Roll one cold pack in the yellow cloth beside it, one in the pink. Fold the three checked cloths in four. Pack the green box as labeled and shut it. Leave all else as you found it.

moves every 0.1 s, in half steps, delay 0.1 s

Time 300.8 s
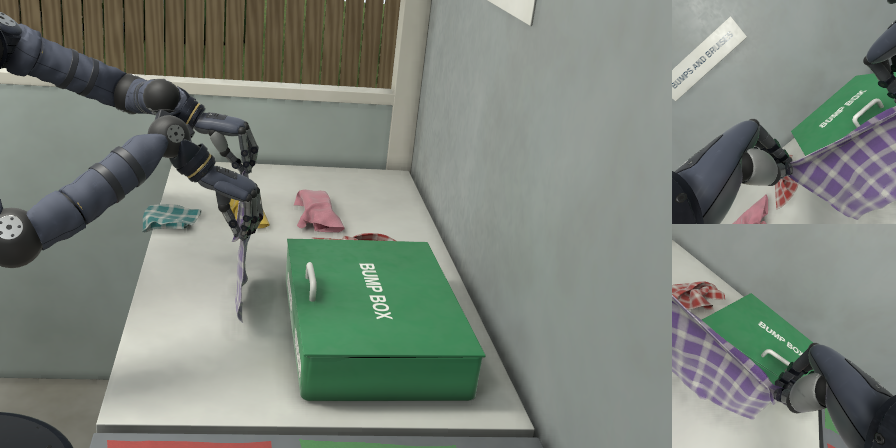C523 R467652606515599502598485510000t514538625i519553626m504551625r487547622l473549610e382639550 L462641659544590497410544506000t512460625i517449626m504451625r487453622l473451609e384627733

R527488558500494497500 L527488561500498503500e486482537
R528490559500494497500 L527486561499498501500
R527494558500494497500 L526490559500496500500
R524494552500494497500 L523494554
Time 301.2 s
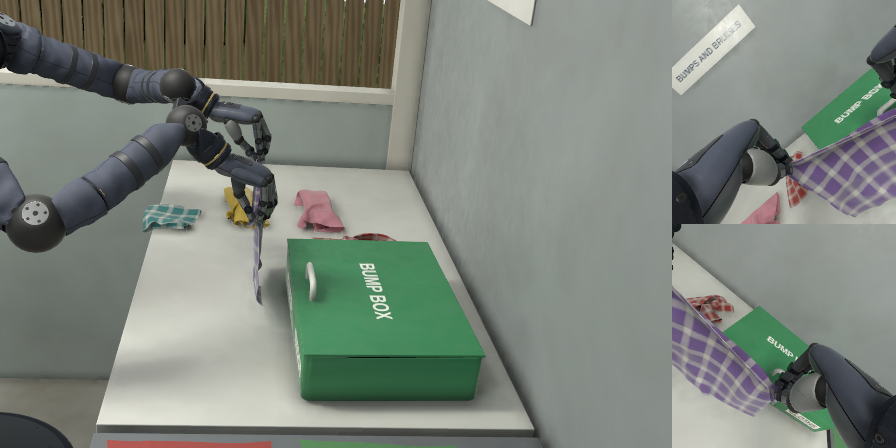C523 R472650617516599502598484514000t514538625i519553626m504551625r487547622l473549610e386637558 L467639670543590498410543505000t512460625i517448626m504451625r487453622l473451609e382624739

R518496538 L518496541501498501500
R514498525501498499500 L513498527
R507500513 L507498516
hold
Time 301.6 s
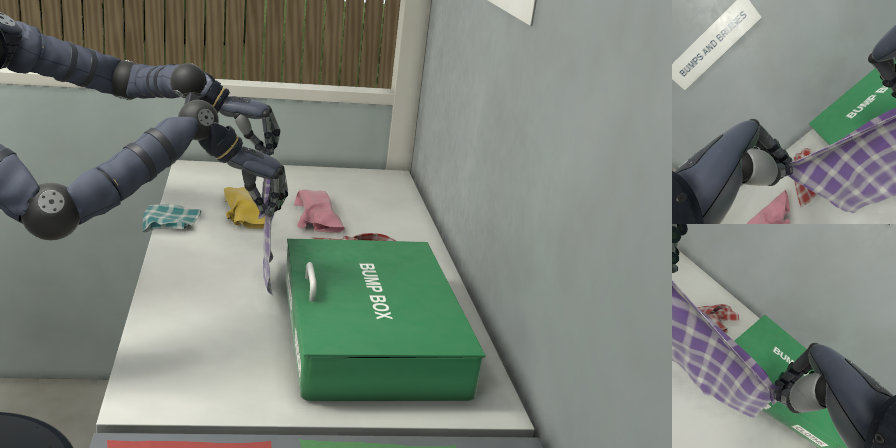C523 R475650625517599503597483517000t514538625i519553626m504551625r487547622l473549610e390635565 L471638678542591499410542504000t512460625i517448626m504451625r487453622l473451609e380623742

hold
hold
hold
hold
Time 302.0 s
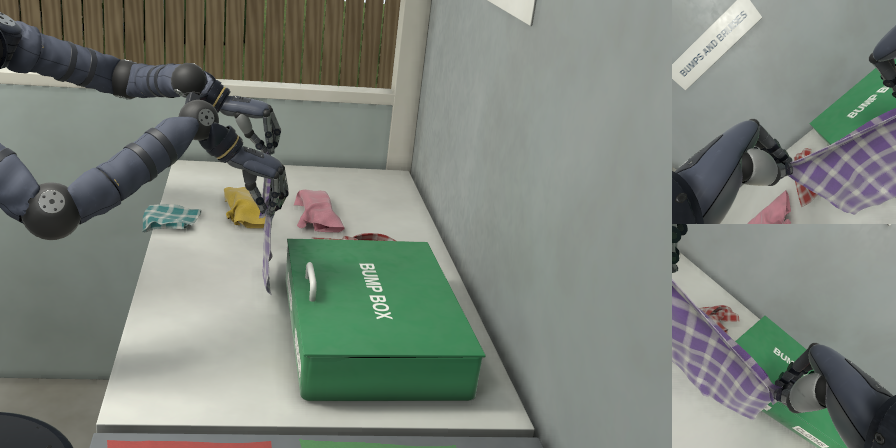C523 R475650625517598503597483517000t514538625i519553626m504551625r487547622l473549610e390635566 L471638678543591499410543504000t512460625i517448626m504451625r487453622l473451609e380623743

hold
L500500500
hold
hold
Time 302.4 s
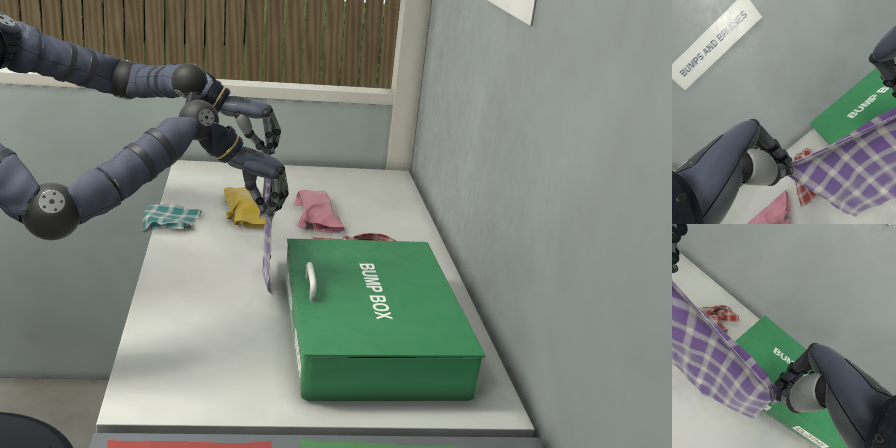C523 R475650625517598503597483517000t514538625i519553626m504551625r487547622l473549610e390635566 L471638678543591499410543504000t512460625i517448626m504451625r487453622l473451609e380623743

hold
hold
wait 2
R500506500 L499502501
R500514503 L499508501
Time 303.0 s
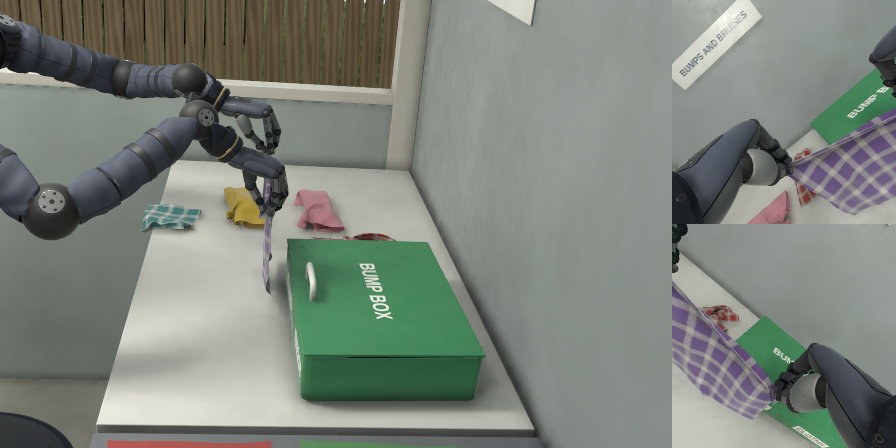C523 R475650625517598503597483517000t514538625i519553626m504551625r487547622l473549610e390635566 L471638678542591499410543504000t512460625i517448626m504451625r487453622l473451609e380623743

R497526506 L497514503
R494532506 L496518501
R493538504e492512494 L493522501
R492540503 L490526501
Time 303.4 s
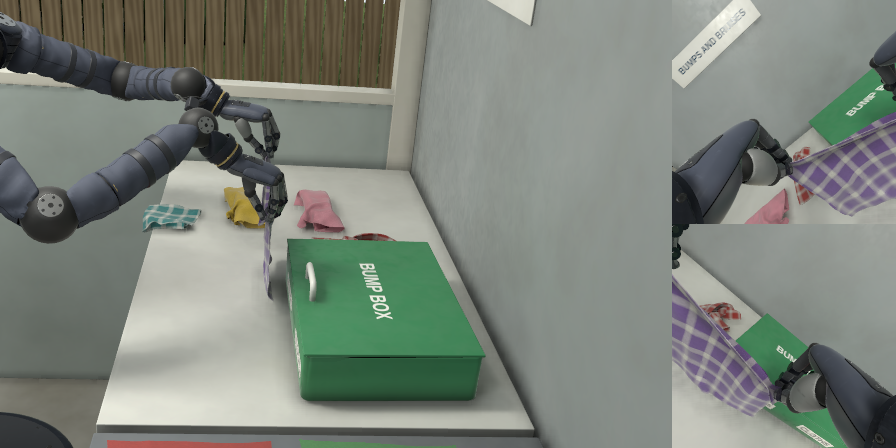C523 R475654626517599503597483517000t514538625i519553626m504551625r487547622l473549610e389637566 L470641678542591499410542504000t512460625i517448626m504451625r487453622l473451609e379624743

R484542501 L484532501
R477542500 L477534500499500499500
R469542497 L469540500499500496500e476516516
R462544496 L459542499
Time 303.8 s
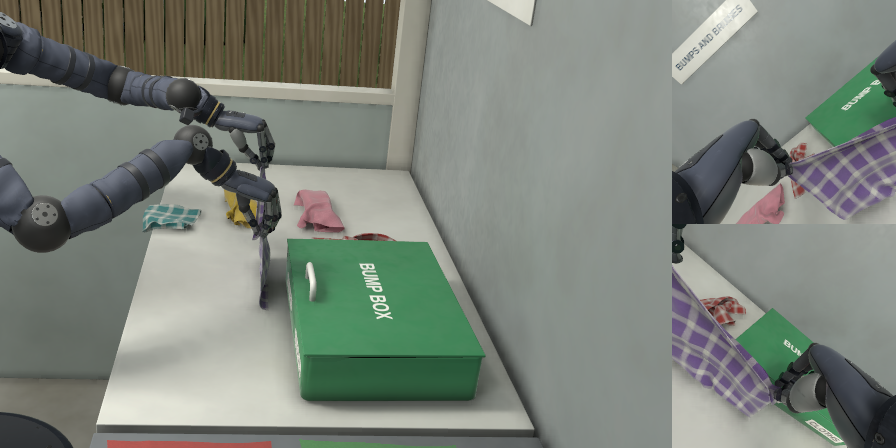C523 R472663626517598503597483517000t514538625i519553626m504551625r487547622l473549610e386641564 L467648678543590499410543503000t512460625i517448626m504451625r487453622l473451609e376627744

R456544496 L453544499500500497500
R453542496 L449546497500500497500
R453542496t503525490 L449548497500500497500
R453540496 L449546497500500497500
